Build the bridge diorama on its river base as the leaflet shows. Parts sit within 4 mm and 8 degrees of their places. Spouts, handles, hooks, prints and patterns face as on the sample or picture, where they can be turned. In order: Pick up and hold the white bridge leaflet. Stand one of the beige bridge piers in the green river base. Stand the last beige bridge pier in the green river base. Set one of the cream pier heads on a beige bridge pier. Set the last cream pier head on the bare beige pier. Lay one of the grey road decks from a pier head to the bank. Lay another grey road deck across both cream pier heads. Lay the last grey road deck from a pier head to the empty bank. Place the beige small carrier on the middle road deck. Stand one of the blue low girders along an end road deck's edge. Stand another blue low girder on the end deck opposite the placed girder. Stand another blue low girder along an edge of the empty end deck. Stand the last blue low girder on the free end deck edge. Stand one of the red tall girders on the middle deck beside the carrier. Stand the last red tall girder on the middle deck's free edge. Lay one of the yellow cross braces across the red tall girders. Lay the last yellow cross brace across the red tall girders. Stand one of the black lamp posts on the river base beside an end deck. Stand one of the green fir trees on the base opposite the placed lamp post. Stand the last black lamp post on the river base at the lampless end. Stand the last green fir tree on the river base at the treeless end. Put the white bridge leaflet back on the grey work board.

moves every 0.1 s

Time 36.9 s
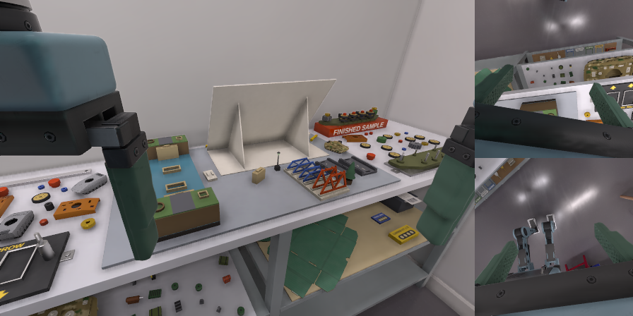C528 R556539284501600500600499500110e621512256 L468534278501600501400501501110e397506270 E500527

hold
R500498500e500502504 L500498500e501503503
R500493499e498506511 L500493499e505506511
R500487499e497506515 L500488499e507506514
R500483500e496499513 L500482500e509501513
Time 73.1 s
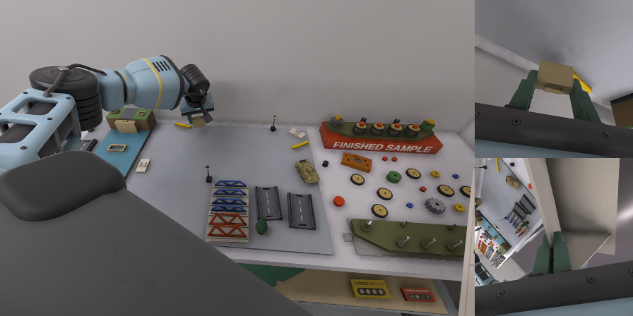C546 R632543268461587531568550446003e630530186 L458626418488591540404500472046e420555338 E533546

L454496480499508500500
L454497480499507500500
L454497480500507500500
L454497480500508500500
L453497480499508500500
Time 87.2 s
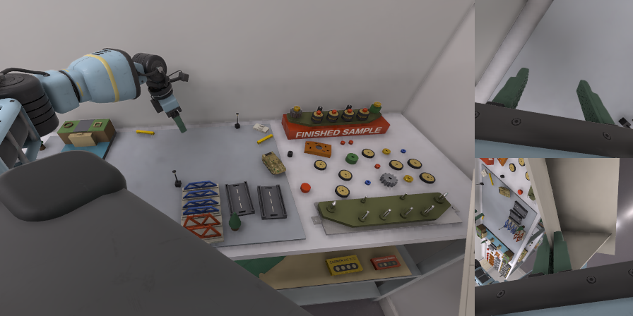C546 R632543268461587531568550446003e631530189 L447621405517598510549501413070e401555329 E533546

B500500450
B500500464
B500500482
hold
hold
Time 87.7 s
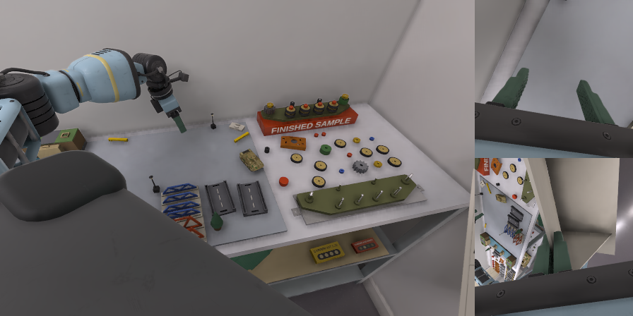C546 R632543268461587531568550446003e630530186 L447621405517598510549501413070e404555332 E533546

hold
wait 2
E496500
E478500
E452500
E433500
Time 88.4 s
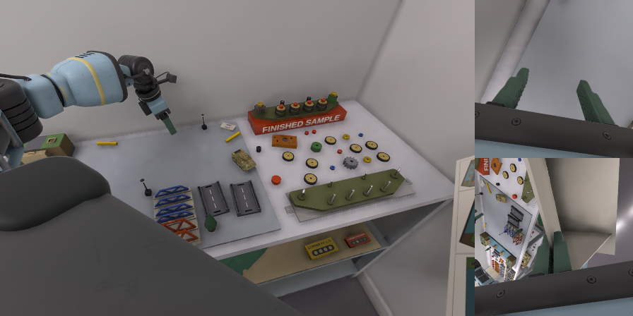C546 R629543278458587528572550452003e633530197 L433621400516598512556501417070e396555323 E528546

E435500
E456500
hold
hold
hold
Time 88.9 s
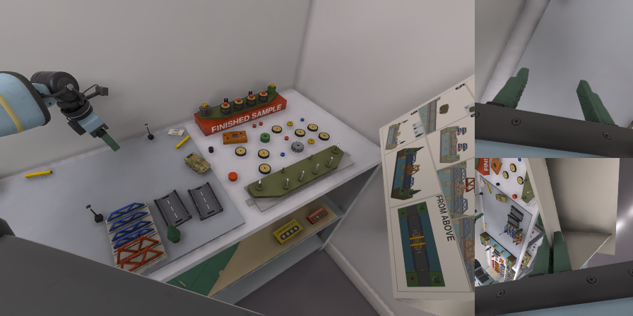C546 R614543307453587517581550470003e637530228 L396621380513598515574501432070e377555297 E515546

hold
hold
hold
L506499504501498499500
L514497510501495499500
L525495519502490498500
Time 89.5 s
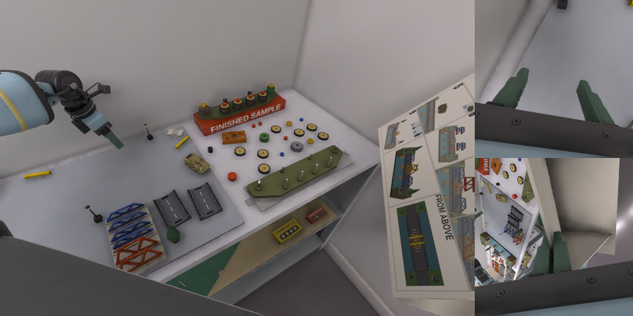C546 R614543307453587517581550470003e637530229 L399620383513598517578501437070e378555298 E515546

L535493526504487497500
L541492530505485497500
L542491532505484497500
L542491532505484497500
L542493532505483497500
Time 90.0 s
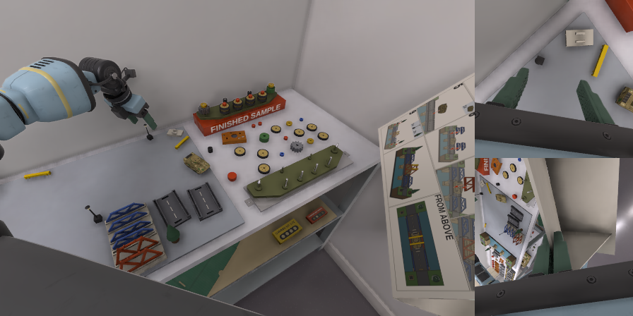C546 R614543307453587517581550470003e637530229 L422616400512595530593500463070e392556309 E515546

L542499532506483498500
L540507531506485499500
L531519525505488499500
L521528517503491499500
L511527509502495500500
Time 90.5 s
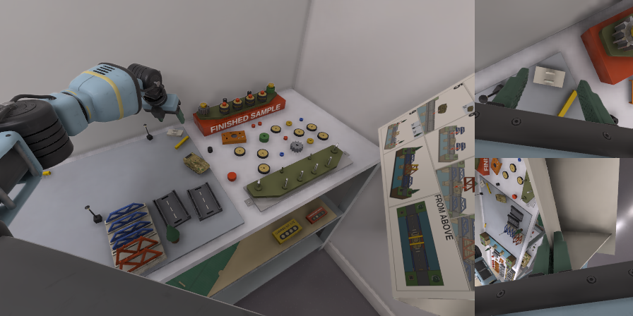C546 R614543307453587517581550470003e637530229 L439624413506592539599500485070e414560319 E515546

L504520503
L500510500
hold
hold
hold
L497505500
